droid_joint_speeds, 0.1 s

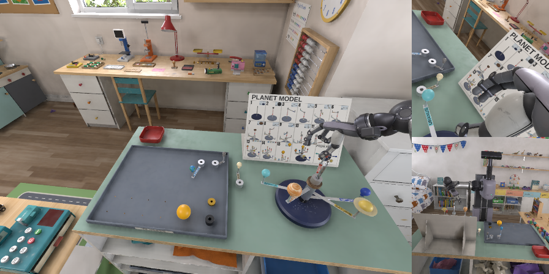R joints 134 89 63 88 -64 -73 -4, 463 -379 1067, -6 37 -93, 98 18 1, 40, tips 12 13 104, 20 66 105, 6 66 105, -8 33 55. Torso joints 756. Base. Head -8 41. Camera 134 -15 1437, 75 -10 -65, -14 -99 0

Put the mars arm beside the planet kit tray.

[0.09, 0.13, 0.09, -0.16, -0.04, -0.27, -0.18, 0.50, 0.000, 0.000, 0.000, 0.000, 0.000, 0.000, 0.000, 0.000, 0.000, 0.000, 0.000, 0.000, 0.000, 0.000, 0.000, 0.00, 0.00, 0.00]
